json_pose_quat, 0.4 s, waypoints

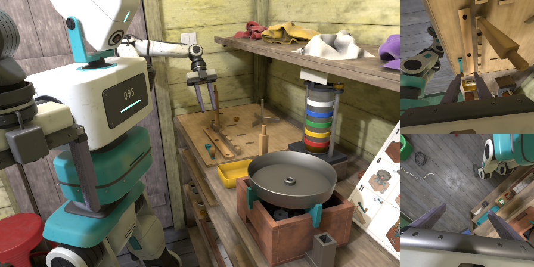R 240 -400 1137, 0 0 -100, 34 94 0, 128. L 207 494 1008, 31 -44 -84, 84 55 2, 39. Base. Camera 557 -632 1403, -30 87 -40, 95 30 -7
{"right": {"position": [0.240, -0.400, 1.137], "rotation": [0.002, -0.173, -0.985, -0.001], "gripper": 0.128}, "left": {"position": [0.207, 0.494, 1.008], "rotation": [0.252, 0.459, 0.843, -0.126], "gripper": 0.039}, "base": [0.000, 0.000, 0.000]}

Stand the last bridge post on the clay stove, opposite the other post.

{"right": {"rotation": [0.001, -0.173, -0.985, -0.001]}, "left": {"position": [0.143, 0.597, 0.998], "rotation": [0.269, 0.457, 0.836, -0.142]}}
